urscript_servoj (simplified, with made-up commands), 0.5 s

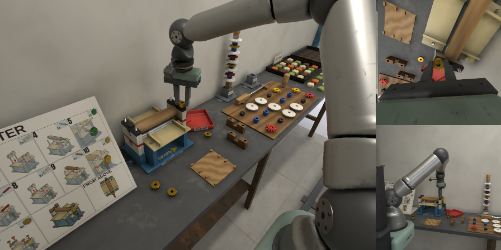R joints 56 50 63 94 -47 67 -99, 568 -145 178, 0 0 -100, 89 46 0, 25. Torso joints 513. Base. Camera 111 284 569, 55 -56 -62, -70 -72 2
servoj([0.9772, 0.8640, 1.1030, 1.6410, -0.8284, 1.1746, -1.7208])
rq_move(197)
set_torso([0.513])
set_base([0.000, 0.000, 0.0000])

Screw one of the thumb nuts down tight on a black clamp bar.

servoj([0.9444, 0.8196, 1.0302, 1.6416, -0.7639, 1.1345, -1.4127])
rq_move(255)
